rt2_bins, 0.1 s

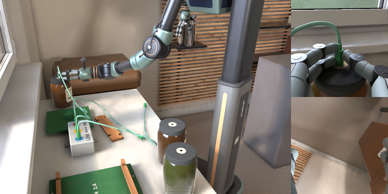R 425 -370 254, 0 0 -100, 0 100 0, 126, tips 0 -75 146, 12 74 147, -12 74 147. L 558 528 164, 65 76 -1, 76 -64 -7, 6, tips 0 12 144, 12 -10 146, -12 -12 146. Base. Camera -538 1177 604, 59 -69 -42, -76 -65 1

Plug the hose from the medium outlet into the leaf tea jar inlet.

0 129 128 128 128 128 128 0 128 128 128 128 128 128 128 128 128 129 128 135 131 125 128 255 128 138 136 128 118 134 128 118 134 128 128 128
